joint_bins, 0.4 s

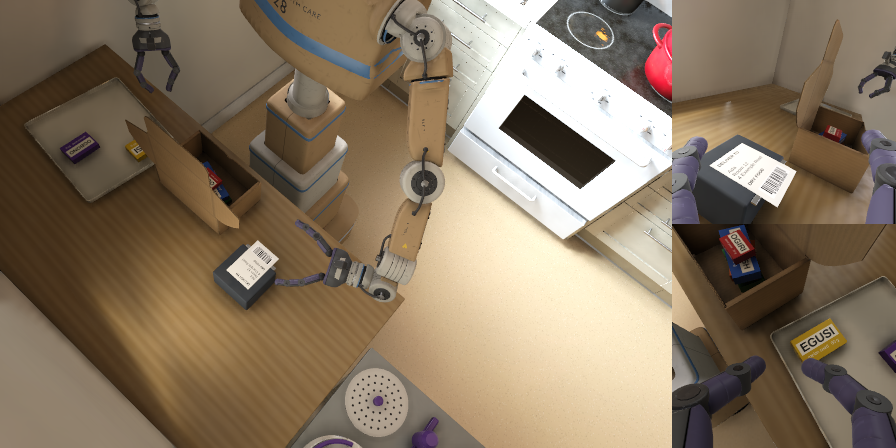R joints 2 56 -12 125 -67 -21 153, 325 -265 181, 35 46 -82, 79 -61 0, 30, tips 0 -24 146, 0 23 147. L joints 42 41 -71 28 -32 83 126, 441 315 185, 38 -92 -7, -88 -38 28, 126, tips 0 75 146, 0 -74 147. Torso joints 708. Base. Camera 828 541 1286, -42 -16 -89, -63 76 16

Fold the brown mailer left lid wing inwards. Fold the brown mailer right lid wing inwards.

140 128 135 87 133 176 82 61 128 128 128 128 128 128 120 156 170 201 79 54 94 220 128 118 128 128 138 128 128 128 128 128
